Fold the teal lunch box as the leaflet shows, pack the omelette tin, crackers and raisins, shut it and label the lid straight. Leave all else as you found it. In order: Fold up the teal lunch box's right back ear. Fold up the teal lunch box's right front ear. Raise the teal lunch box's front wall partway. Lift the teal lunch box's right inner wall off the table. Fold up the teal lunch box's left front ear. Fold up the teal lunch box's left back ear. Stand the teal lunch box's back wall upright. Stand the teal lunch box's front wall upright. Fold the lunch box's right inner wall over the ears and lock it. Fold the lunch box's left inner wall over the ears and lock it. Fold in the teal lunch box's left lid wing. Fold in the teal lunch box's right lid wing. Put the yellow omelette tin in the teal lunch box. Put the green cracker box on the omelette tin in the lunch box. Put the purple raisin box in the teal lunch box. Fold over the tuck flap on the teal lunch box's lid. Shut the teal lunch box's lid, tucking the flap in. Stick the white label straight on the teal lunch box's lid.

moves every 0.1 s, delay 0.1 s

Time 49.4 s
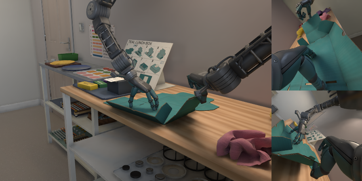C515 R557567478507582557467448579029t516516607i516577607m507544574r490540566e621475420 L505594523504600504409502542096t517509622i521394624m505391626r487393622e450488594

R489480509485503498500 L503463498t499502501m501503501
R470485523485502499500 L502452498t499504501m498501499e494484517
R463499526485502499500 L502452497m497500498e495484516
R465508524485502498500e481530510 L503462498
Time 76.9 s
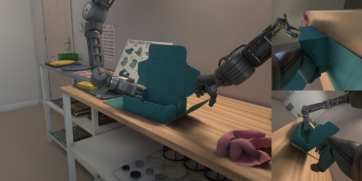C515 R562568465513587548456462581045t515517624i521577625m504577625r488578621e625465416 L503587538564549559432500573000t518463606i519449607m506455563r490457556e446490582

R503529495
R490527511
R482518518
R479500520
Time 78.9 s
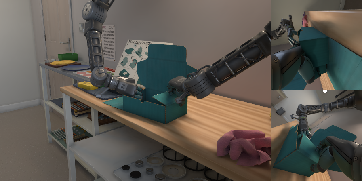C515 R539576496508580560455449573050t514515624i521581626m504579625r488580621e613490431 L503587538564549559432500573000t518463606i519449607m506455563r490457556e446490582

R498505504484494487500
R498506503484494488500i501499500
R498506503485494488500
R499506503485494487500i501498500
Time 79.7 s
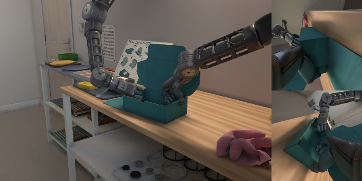C515 R538582499531591526433501574050t514515624i522580626m504579625r488580621e609491430 L503587538564549559432500573000t518463606i519449607m506455563r490457556e446490582

hold
Ri500499500
hold
Rt501503500i500500501m500497500r500497500
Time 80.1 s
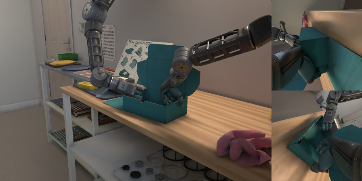C515 R538583499537591519431513571049t514515624i521580625m504579625r488580621e608494433 L503587538564549559432500573000t518463606i519449607m506455563r490457556e446490581

R501503498501499499500t501505500m500495500r500495500
R502506497502498499500i500501500
R503509497504498498500t500504500m500495500r500496500
R503509497504498498500t500504500m500495500r500496500
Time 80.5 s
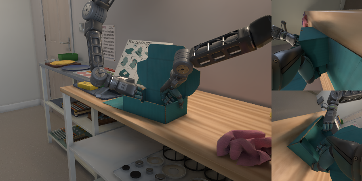C515 R538584498538590522430512570043t515519624i521580625m504575625r488575621e608493433 L503587538564549559432500573000t518463606i519449607m506455563r490457556e446490581

R502509498504499498500m500501500r500496500
R503509498504499498500t500504500m500502500r500496500
R503509498504498498500r500496500
R503509498504498498500t500504500r500496500
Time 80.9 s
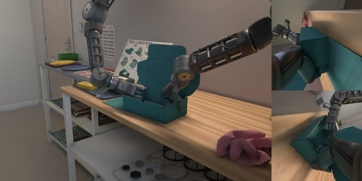C515 R539588498540587528429510570040t515523624i521581625m504575625r488570621e606494432 L503587538564549559432500573000t518463606i519449607m506455563r490457556e446490581

R502507497504499498500t500504500r500496500
R502504497503500498500r500496500
R502501497503500498500t500509498i500494500m501497500r500505500
R503501497503499498500t502522492i500485498m501493498
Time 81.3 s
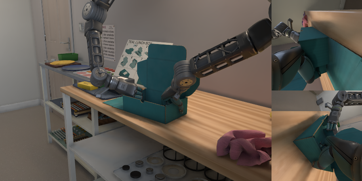C515 R540590498541585534428508569036t515527624i521581625m504575625r488567622e605494432 L503587538564549559432500573000t518463606i519449607m506455563r490457556e446490581

R503501496503499498500t504534485i499478496m501489497
R502500497503500499500t504529487m500490497
R500500498503500499500t503527488i499482496m500491498r500495499
R500500499503500498500t504527488i500482496m500491498r500495499
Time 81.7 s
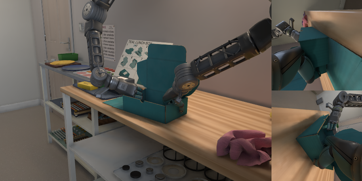C515 R542590497543582537428506569020t515536621i520572624m504570624r488572621e605494431 L503587538564548559432500573000t518463606i519449607m506455563r490457556e446490581

R500500499503500498500t504528487i500481495m500489497
R500500499503500499500t504528487i500482495m500489497r500497500
R499500500502500499500i499484495m500490497r500497500
Rt504525488i499487496m500491497
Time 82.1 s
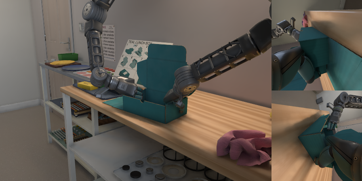C515 R543590496545579541428506569004t515543620i521563623m504563623r488566620e605494431 L503587538564548559432500573000t518463606i519449607m506455563r490457556e446490581

Ri499488496m500491497r500497500
Rt505524488i500488496r500497500
Rt505525488i500487496m501490497
R497501501505500496500r500497500
R496504499510499491500t505526487
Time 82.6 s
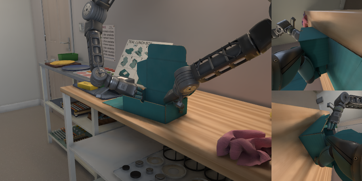C515 R543590496546579541428506569004t515543621i521562623m504562624r488563621e605494431 L503587538564548559432500573000t518463606i519449607m506455563r490457556e446490581

R496505499510499491500i500487495r500496499
R497504499507499493500r500496499
R497505499506499494500t505529484i499487495m500492496r500496499
R497507499507499493500
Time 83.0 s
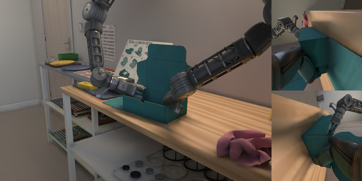C515 R543590496552570549428505570004t515542622i522561623m505561624r488562621e601496432 L503587538564548559432500573000t518463606i519449607m506455563r490457556e446490581

R497508498508499492500
R497509498509498491500r500496499
R498509498508497491500
hold
